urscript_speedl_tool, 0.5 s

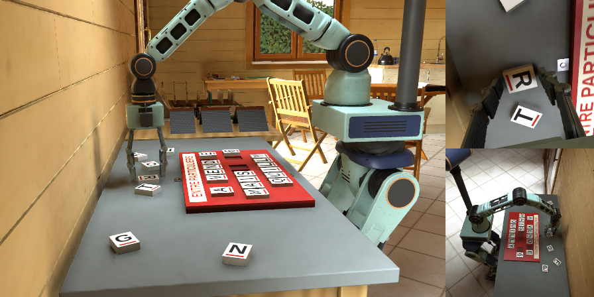R -207 333 1152, 1 100 0, 97 -1 26, 66. Base. Camera 359, 0 23 97, 100 0 0

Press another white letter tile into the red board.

speedl(in_tool([0.000, 0.000, -0.001, 0.00, 0.00, 0.00]), a=5)
rq_move(174)
set_base([0.000, 0.000, 0.000])
